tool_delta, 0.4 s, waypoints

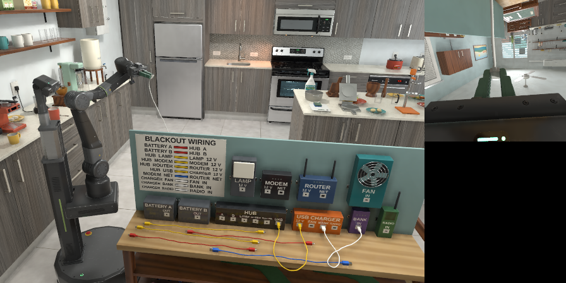R -349 392 1833, 84 18 -51, 52 -1 85, 16. Base. Camera 983, 1 40 92, 100 -2 0

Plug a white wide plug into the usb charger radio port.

R500500500500500500484 B500419576
